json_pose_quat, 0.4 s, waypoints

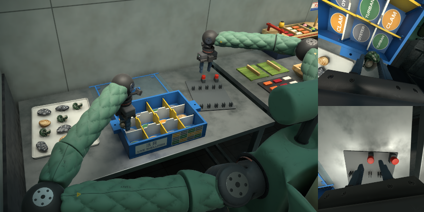R 882 -184 91, 0 0 -100, 0 -100 0, 44. L 544 434 132, 0 0 -100, -98 -18 0, 37. Base. Camera -316 689 929, 71 -34 -61, -41 -91 4
{"right": {"position": [0.882, -0.184, 0.091], "rotation": [0.001, 1.000, 0.001, 0.001], "gripper": 0.044}, "left": {"position": [0.544, 0.434, 0.132], "rotation": [0.001, -0.768, 0.641, -0.002], "gripper": 0.037}, "base": [0.000, 0.000, 0.000]}

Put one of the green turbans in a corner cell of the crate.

{"left": {"position": [0.521, 0.402, 0.123], "rotation": [0.000, -0.610, 0.793, -0.002], "gripper": 0.035}}
